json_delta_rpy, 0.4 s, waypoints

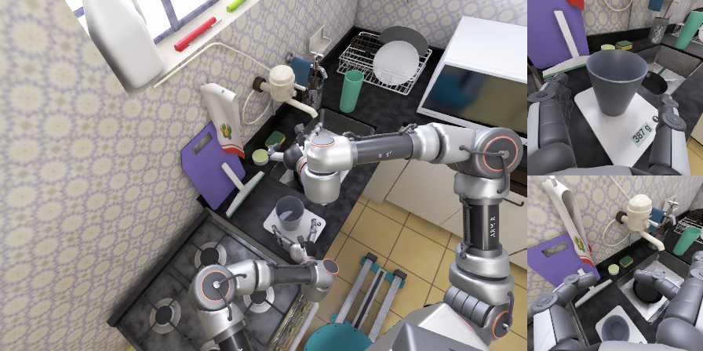R 659 -138 464, 88 -22 -42, -24 -97 0, 50, tips 0 -35 130, 23 103 129, 0 33 132, -23 102 129. L 535 -77 128, 90 -31 -31, -33 -94 0, 126, tips 0 76 145, 23 -74 146, 0 -74 147, -23 -74 146. Base. Camera 251 137 1070, 49 -22 -84, -53 -84 -9

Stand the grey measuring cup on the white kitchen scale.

{"right": {"position": {"x": 0.0, "y": 0.3, "z": 0.1}, "thumb": {"thumb_x": 0.0, "thumb_y": 0.2, "thumb_z": 0.0}, "index": {"index_x": 0.0, "index_y": -0.4, "index_z": 0.7}, "middle": {"middle_x": 0.0, "middle_y": -0.4, "middle_z": 0.2}, "ring": {"ring_x": 0.0, "ring_y": 0.3, "ring_z": -0.3}}, "left": {"position": {"x": -35.5, "y": 12.6, "z": 70.0}, "rotation": {"roll": 0.1, "pitch": 0.0, "yaw": 0.3}, "thumb": {"thumb_x": 0.0, "thumb_y": 0.1, "thumb_z": -0.1}, "index": {"index_x": 0.0, "index_y": 0.1, "index_z": 0.1}, "middle": {"middle_x": 0.0, "middle_y": 0.9, "middle_z": 0.2}, "ring": {"ring_x": 0.0, "ring_y": 0.3, "ring_z": 0.6}}}
